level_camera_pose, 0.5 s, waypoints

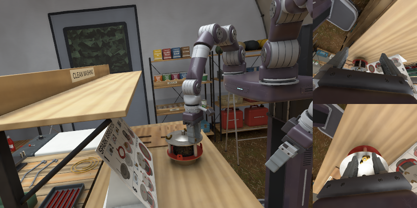R 133 351 756, 0 100 0, -65 0 -76, 42. L 320 303 465, -26 87 41, -84 1 -54, 94. Base. Camera 1271, -2 23 97, 99 10 0
R533588439500600500435500424042 L580576366474587541416501446094 B500500500

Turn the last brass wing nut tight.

R533588439500600500547500411042
